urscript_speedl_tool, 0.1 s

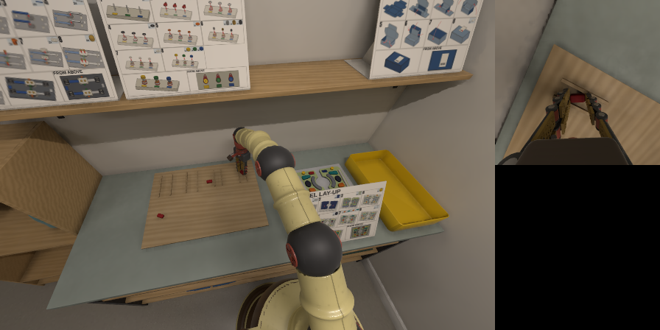R -28 866 675, 0 100 0, 66 0 -75, 33. Base. Camera 904, 0 77 64, 100 0 0

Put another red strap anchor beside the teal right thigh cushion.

speedl(in_tool([0.005, -0.002, -0.028, -0.03, -0.01, 0.00]), a=5)
rq_move(210)
set_base([0.000, 0.000, 0.00])
